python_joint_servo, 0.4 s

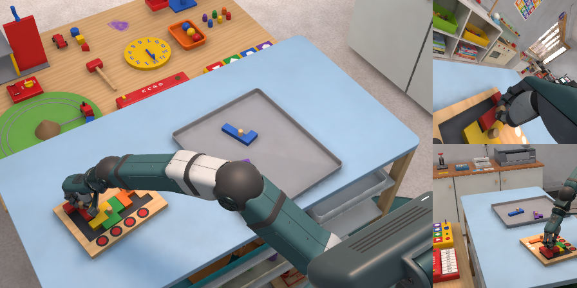R joints -17 44 77 19 -1, 738 240 60, 6 -2 -100, 95 30 6, 7, tips 15 36 124, 24 58 125, 6 57 125. Torso joints 490. Base. Camera -84 586 1277, 44 -47 -77, -73 -69 0
arm.servo_j([-0.292, 0.768, 1.338, 0.327, -0.016])
arm.gripper.move(0.007)
arm.move_thumb(0.015, 0.036, 0.124)
arm.move_index(0.024, 0.058, 0.125)
arm.move_middle(0.006, 0.057, 0.125)
torso.move(0.490)
base.move(0.000, 0.000, 0.000)

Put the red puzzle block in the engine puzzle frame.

arm.servo_j([-0.291, 0.788, 1.306, 0.370, 0.001])
arm.gripper.move(0.000)
arm.move_thumb(0.015, 0.045, 0.122)
arm.move_index(0.023, 0.052, 0.123)
arm.move_middle(0.006, 0.054, 0.124)
